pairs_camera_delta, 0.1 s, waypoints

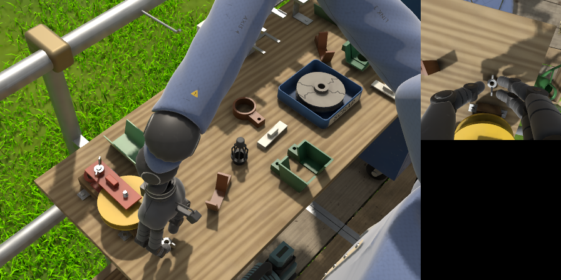R -94 204 1146, 0 62 78, -57 64 -51, 24, tips 0 -24 176, 15 22 178, -15 22 178. Camera 1066, 0 -62 -79

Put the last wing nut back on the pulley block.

position x=+0 y=+7 z=+10 grip=+1 thumb thumb_x=+0 thumb_y=+0 thumb_z=+0 index index_x=+0 index_y=-1 index_z=+0 middle middle_x=+0 middle_y=+0 middle_z=+0
